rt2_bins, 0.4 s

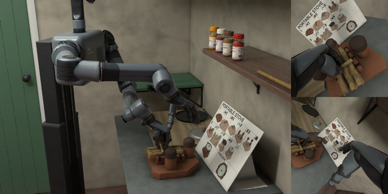R 630 -293 315, 0 0 -100, 58 81 0, 96, tips 17 -13 122, 29 106 123, 6 107 125, -18 107 121. L 498 -102 107, -3 -1 -100, -92 -40 3, 13, tips 16 -32 124, 25 -62 125, 6 -61 125, -13 -42 57. Base. Camera 888 -1569 845, -29 91 -31, 96 29 -3

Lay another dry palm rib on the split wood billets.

0 128 128 128 128 128 128 0 128 128 128 128 128 128 128 128 128 128 128 128 124 154 172 128 128 128 218 128 128 128 128 128 128 128 127 128 128 128 132 128 128 128
